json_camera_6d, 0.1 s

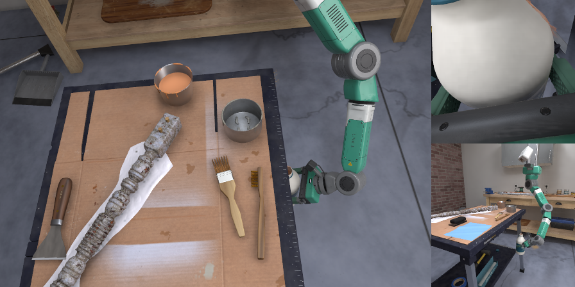R 221 142 1281, -79 14 60, 23 -84 49, 90. Camera 1664, -10 -52 -85
{"arm": {"position": [0.221, 0.142, 1.281], "rotation": [-0.572, -0.522, -0.633, 0.228, -0.842, 0.489], "gripper": 0.090}}

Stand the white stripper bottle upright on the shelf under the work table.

{"arm": {"position": [0.169, 0.143, 1.308], "rotation": [-0.574, -0.520, -0.632, 0.226, -0.843, 0.488], "gripper": 0.080}}
